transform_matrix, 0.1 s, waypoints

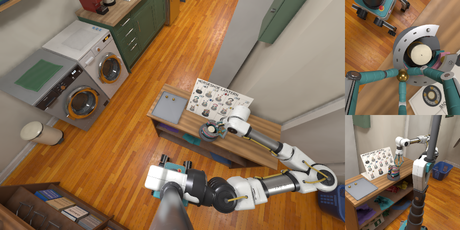R 398 -255 147, 0 0 -100, 100 -3 0, 20, tips 0 -16 198, 15 8 199, -15 8 199. Base. Camera 58 5 1013, 40 11 -91, 25 -97 -1
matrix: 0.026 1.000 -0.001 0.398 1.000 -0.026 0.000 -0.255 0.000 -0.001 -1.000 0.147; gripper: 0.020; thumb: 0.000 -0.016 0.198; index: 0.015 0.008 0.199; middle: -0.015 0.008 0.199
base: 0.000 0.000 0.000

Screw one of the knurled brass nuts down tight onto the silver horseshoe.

matrix: 0.588 0.809 -0.002 0.398 0.809 -0.588 0.002 -0.254 0.000 -0.003 -1.000 0.147; gripper: 0.005; thumb: 0.000 -0.011 0.197; index: 0.006 0.005 0.196; middle: -0.007 0.003 0.196
